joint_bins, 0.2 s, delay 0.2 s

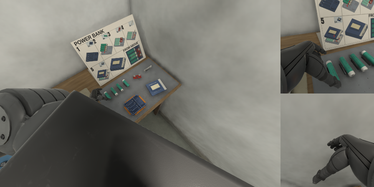R joints -23 141 60 124 -114 51 -7, 494 -46 638, 57 77 -27, 78 -62 -13, 81, tips 13 -10 103, 18 89 104, 3 90 105, -11 90 102, -24 88 86. L joints -58 48 -1 126 -38 -49 152, 277 370 53, 60 -24 -77, -37 -93 0, 56, tips 13 7 104, 13 -86 105, 5 -37 63, -9 -34 55, -17 -33 50. Torso joints 869. Base. Head 28 63. Camera 107 31 667, 40 21 -89, 47 -88 0

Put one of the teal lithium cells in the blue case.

128 128 128 128 128 128 128 255 128 128 128 128 128 128 128 128 128 128 128 128 128 128 128 139 114 124 116 124 136 120 176 128 128 128 128 128 128 128 128 128 128 128 128 128 128 128 128 128 128 128 128 128
